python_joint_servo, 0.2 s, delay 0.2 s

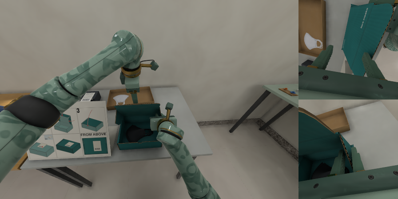R joints 12 1 -27 130 1 -96 55, 501 -143 927, 85 -11 -51, -12 -99 0, 16. L joints 94 1 -64 79 119 -138 24, 538 -32 1064, 23 -4 -97, -96 13 -23, 70. Torso joints 293. Base. Head -12 40. Camera 167 -18 1338, 75 -16 -64, -21 -98 0
right.servo_j([0.211, 0.010, -0.470, 2.269, 0.019, -1.677, 0.962])
right.gripper.move(0.016)
left.servo_j([1.633, 0.023, -1.114, 1.378, 2.072, -2.412, 0.423])
left.gripper.move(0.070)
torso.move(0.293)
base.move(0.000, 0.000, 0.000)
head.move(-0.209, 0.698)

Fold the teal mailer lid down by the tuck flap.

right.servo_j([0.197, 0.046, -0.492, 2.261, -0.028, -1.614, 0.985])
left.servo_j([1.633, 0.023, -1.118, 1.376, 2.081, -2.413, 0.425])
